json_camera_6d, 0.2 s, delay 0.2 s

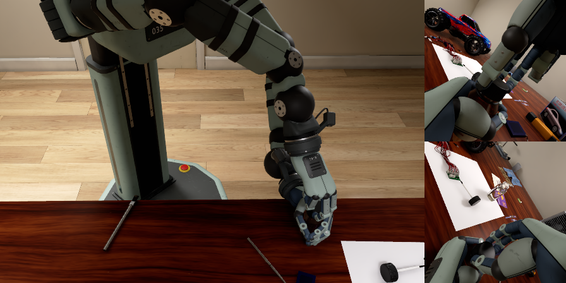R 194 124 734, 1 76 65, 36 60 -71, 23, tips 24 19 104, 22 57 106, 5 53 105, -8 36 47. L 188 182 736, -32 69 -65, -95 -20 25, 0, tips 14 -32 100, 17 -39 101, 4 -34 99, -10 -37 99. Camera 659, -1 -76 -65
{"right": {"position": [0.194, 0.124, 0.734], "rotation": [0.933, -0.243, 0.266, 0.360, 0.601, -0.714], "gripper": 0.023, "thumb": [0.024, 0.019, 0.104], "index": [0.022, 0.057, 0.106], "middle": [0.005, 0.053, 0.105], "ring": [-0.008, 0.036, 0.047]}, "left": {"position": [0.188, 0.182, 0.736], "rotation": [-0.038, -0.697, -0.716, -0.947, -0.202, 0.248], "gripper": 0.000, "thumb": [0.014, -0.032, 0.100], "index": [0.017, -0.039, 0.101], "middle": [0.004, -0.034, 0.099], "ring": [-0.010, -0.037, 0.099]}}

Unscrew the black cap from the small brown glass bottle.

{"right": {"position": [0.194, 0.123, 0.734], "rotation": [0.931, -0.245, 0.271, 0.365, 0.600, -0.712], "gripper": 0.029, "thumb": [0.023, 0.016, 0.103], "index": [0.023, 0.061, 0.105], "middle": [0.006, 0.058, 0.104], "ring": [-0.008, 0.036, 0.047]}, "left": {"position": [0.186, 0.182, 0.736], "rotation": [-0.041, -0.698, -0.715, -0.944, -0.207, 0.256], "gripper": 0.000, "thumb": [0.017, -0.056, 0.089], "index": [0.014, -0.015, 0.083], "middle": [0.005, -0.033, 0.098], "ring": [-0.009, -0.035, 0.098]}}
